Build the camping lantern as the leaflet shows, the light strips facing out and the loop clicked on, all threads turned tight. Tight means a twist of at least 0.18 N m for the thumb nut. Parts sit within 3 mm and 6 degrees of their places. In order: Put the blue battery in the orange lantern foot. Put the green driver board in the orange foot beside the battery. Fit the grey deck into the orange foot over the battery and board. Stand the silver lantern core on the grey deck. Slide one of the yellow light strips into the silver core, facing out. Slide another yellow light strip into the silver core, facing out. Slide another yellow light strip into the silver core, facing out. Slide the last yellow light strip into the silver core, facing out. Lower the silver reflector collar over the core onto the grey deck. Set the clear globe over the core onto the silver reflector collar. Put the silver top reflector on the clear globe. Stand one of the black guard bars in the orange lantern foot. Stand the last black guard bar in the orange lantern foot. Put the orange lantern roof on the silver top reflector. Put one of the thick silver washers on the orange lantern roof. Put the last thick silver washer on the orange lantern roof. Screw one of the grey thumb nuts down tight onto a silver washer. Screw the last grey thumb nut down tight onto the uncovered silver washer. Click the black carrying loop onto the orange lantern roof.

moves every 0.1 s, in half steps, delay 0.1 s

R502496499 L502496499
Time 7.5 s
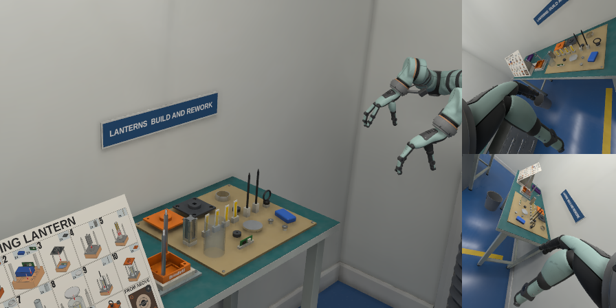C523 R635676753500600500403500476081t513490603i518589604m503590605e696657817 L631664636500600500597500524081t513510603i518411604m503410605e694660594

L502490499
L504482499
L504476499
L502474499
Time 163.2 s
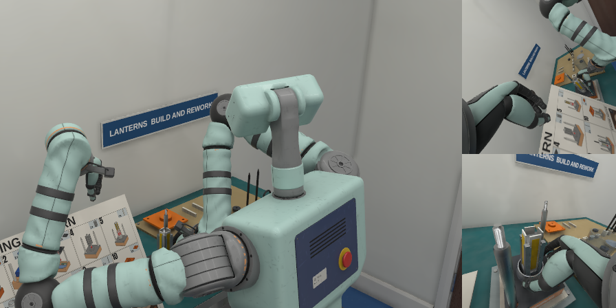C523 R473724614438579497496501600029t512510605i513566605m505538553e507629628 L436656565501598517495517402009t513471605i518450605m504450606e424680500

Re499500502
hold
hold
R503498499498500499500t501506500i500494500
Rt500499500i500499500
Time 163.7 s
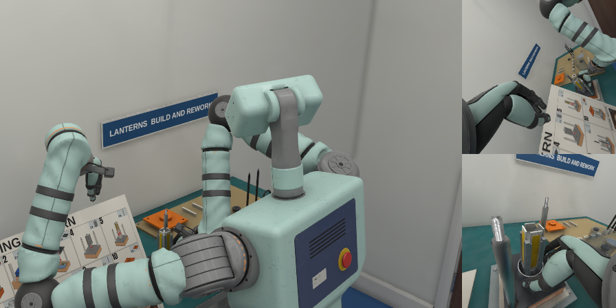C523 R473725614438579496496501600029t512510605i513566605m505538553e507629628 L436656565501598517495517402009t513471605i518450605m504450606e424680500

Ri500501500
R504496502t500499500i500501500
R510488502t500499500i500502500
R517480501t500498500i500502500
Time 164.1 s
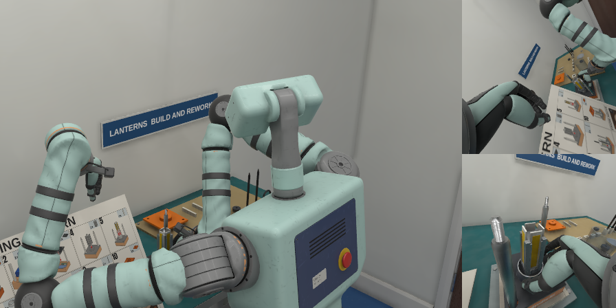C523 R473724614439579496496502600032t512508605i513568605m505538553e508628628 L436657565501598517495517402009t513471605i518450605m504450606e424680500

R518480499t500499500i500503500m500499503
R515484500t500500499m500499506
R510488502502500501500t500501500m500499506
R506490501m500500505
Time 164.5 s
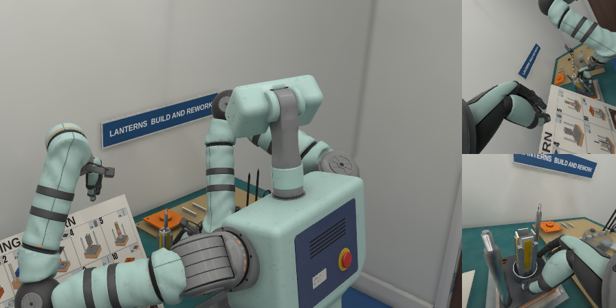C523 R476721614439579496496502600034t512507605i513570605m505537556e509626628 L436656565501598517495517402009t513471605i518450605m504450606e424680500

Rm500500504
hold
hold
R505482504498502499500t500494500i500507500
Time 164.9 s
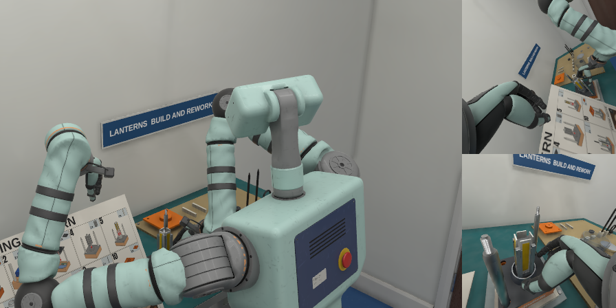C523 R476720614439579496496501600033t512508605i513571605m505537562e509625628 L436656565501598517495517402009t513471605i518450605m504450606e424680500

R508468506500504496500t500490500i500511500
R511464509501506492500
R515464515501510487500
R522462525500516480500
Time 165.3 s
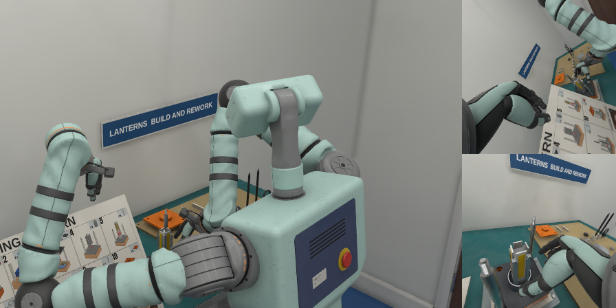C523 R478714616442582499499501600047t512499605i513581606m505537562e513620630 L436656565501598517495517402009t513471605i518450605m504450606e424680500

R531458533500520476500
R545456548498526469500
R554456561495530461500
R560462567490534457500
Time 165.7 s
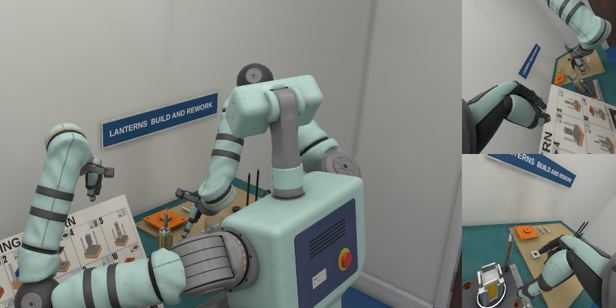C523 R488705627465594506520501598049t512498605i513581606m505537562e528608637 L436656565501598517495517402009t513471605i518450605m504450606e424680500

R562472568489536456500
R557486564487534460500
R548502556485530463500
R531516535491520476500
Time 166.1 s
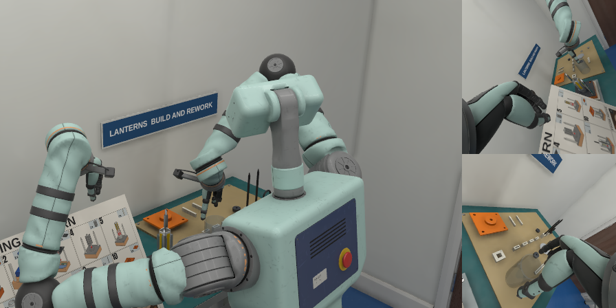C523 R501702640496600501544501590049t512498605i513581606m505537562e538606644 L436656565501598517495517402009t513471605i518450605m504450606e424680500

R513522514
R506518502
R503510499
hold
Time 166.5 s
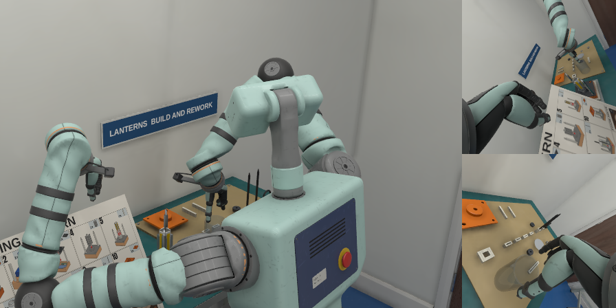C523 R502706642500600500547500588049t512498605i513581606m505537562e537609645 L436656565501598517495517402009t513471605i518450605m504450606e424680500

hold
hold
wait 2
R503512499
R503526499502498501500
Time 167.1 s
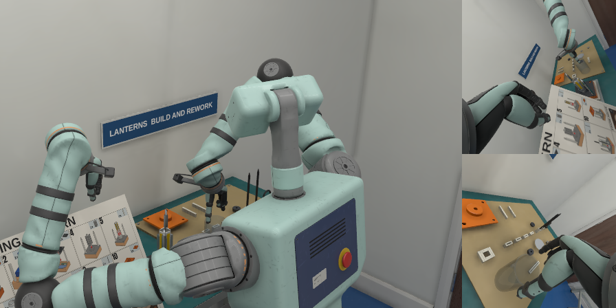C523 R503708642500600500547500588049t513498605i513581606m505537562e536610645 L436656565501598517495517402009t513471605i518450605m504450606e424680500

R502528501
R504522502500500500500
R502514501
R503508499
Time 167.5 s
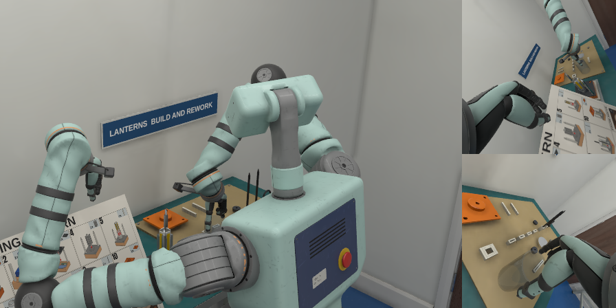C523 R502713643500600500546500589049t513498605i513581606m505537562e533614646 L436656565501599517495517402009t513471605i518450605m504450606e424680500

hold
hold
R503498499
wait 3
Rt500504500i500496500
hold
Ri500496500
Rt500503500i500496500
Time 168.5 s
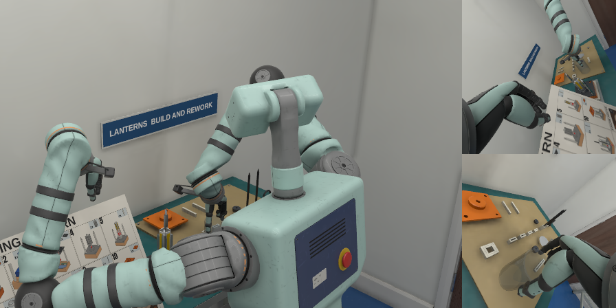C523 R502714642500600500546500589041t513502605i513575606m505537562e532614646 L436656565501599517495517402009t513471605i518450605m504450606e424680500

Rt500503500i500496500
Ri500496500
Rt500503500i500496500
Ri500496500
Rt500499500i500499500
Rt500505500i500494500m500500499
Rt501511500i501489500m500500497
Rt501514500i501487500
Rt501514499i501486499m500500497
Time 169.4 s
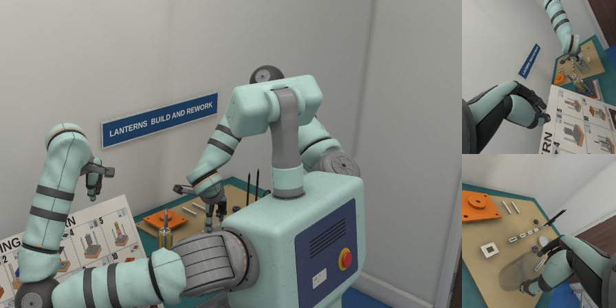C523 R502714642500600500546500589037t513505605i513571606m505537560e532614646 L436656565501599517495517402009t513471605i518450605m504450606e424680500

Rm500500497
hold
Rm500500497
hold
R502494501
R502486501i500487499m500500498
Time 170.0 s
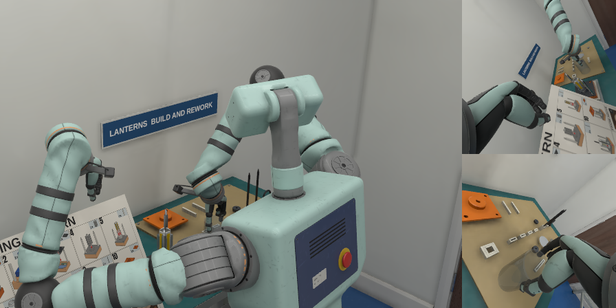C523 R502714642500600500546500589036t513505605i513571606m505537555e532614646 L436656565501599517495517402009t513471605i518450605m504450606e424680500

R503476497500498500500
R504466491500492500500
R499448482500478500500m500501499
R489430469500462500500
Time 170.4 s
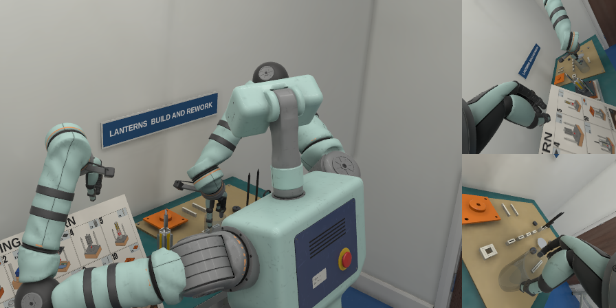C523 R502708641500600500542500591036t513505605i512571606m505537554e536608644 L436656565501599517495517402009t513471605i518450605m504450606e424680500

R477420457500446500500
R468418449500436500500
R457422444500430500500e533464479
R448430443500426500500e527480492
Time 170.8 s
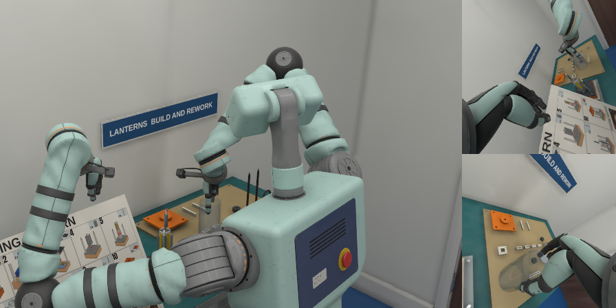C523 R496691631500600500500500600037t513505605i512571606m505538553e544597637 L436656565501598517495517402009t513471605i518450605m504450606e424680500

R441440446500426500500e519488495
R433448447498426499500
R429458452498430499500
R429470458499440502500
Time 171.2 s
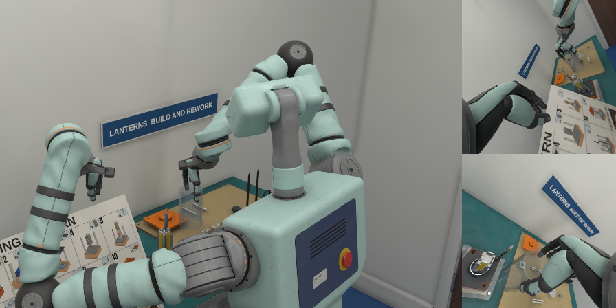C523 R482679619501600501446500584037t513505605i512571606m505538553e547595636 L436656565501599517495517402009t513471605i518450605m504450606e424680500

R442488468499458502500
R464508482497480501500t499514500
R485516495
R497512501
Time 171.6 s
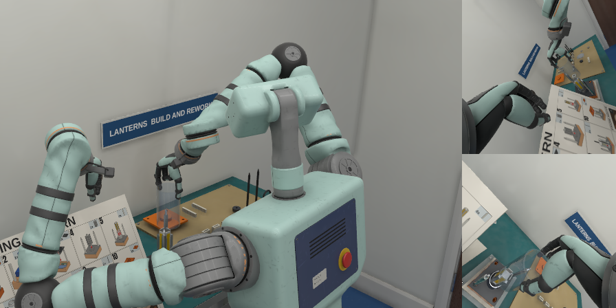C523 R472677613501600501426500568037t513505605i512571606m505538553e542597636 L436656565501599517495517402009t513471605i518450605m504450606e424680500

R502508501
hold
hold
hold
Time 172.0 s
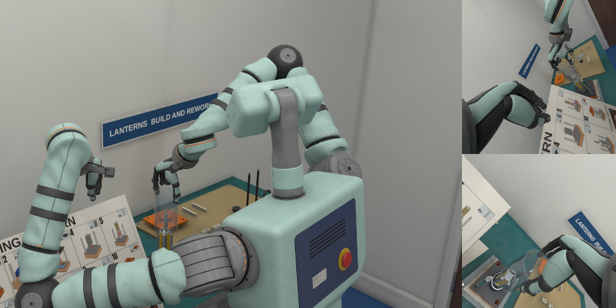C523 R471680613500600500426500568037t512505605i512571606m505538553e541599636 L436656565501598517495517402009t513471605i518450605m504450606e424680500

hold
hold
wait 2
R502498501498500504500
R501500503
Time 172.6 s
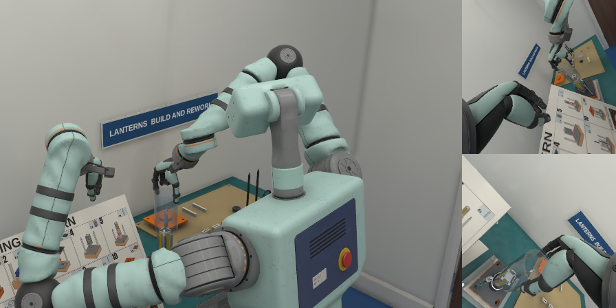C523 R471680613500600500426500568037t512505605i512571606m505538553e541599636 L436656565501598517495517402009t513471605i518450605m504450606e424680500

R503502503499502502500
R504502502
hold
hold
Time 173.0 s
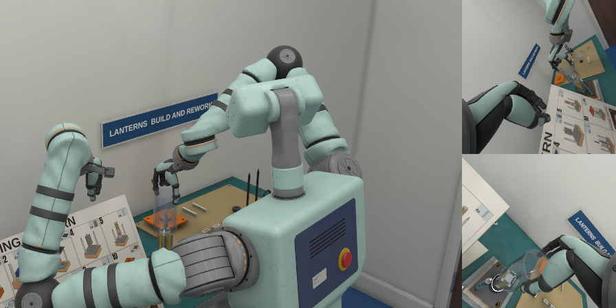C523 R470681614498600499427500568037t512505605i512571606m505538553e541599637 L436656565501598517495517402009t513471605i518450605m504450606e424680500

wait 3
Rt501514499
hold
hold
R503500499499498502500
R503506499
